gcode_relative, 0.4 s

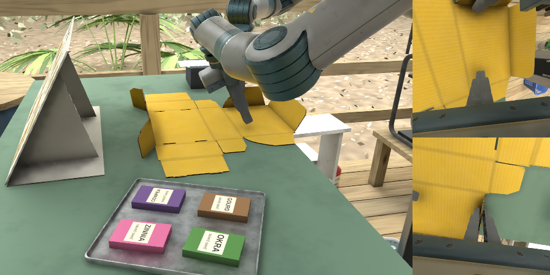R 498 -104 23, -1 2 -100, 36 -93 -2, 10. L 465 53 34, -39 -15 -91, -85 -33 42, 0. Base. Camera 439 1044 434, 12 -90 -42, -99 -14 1

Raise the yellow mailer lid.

T1 G91 G1 X1.7 Y-0.1 Z-2.2 A-0.2 B-0.2 C0.0 S0.2
T2 G91 G1 X86.4 Y33.2 Z3.5 A3.1 B-7.2 C-0.2 S0.0
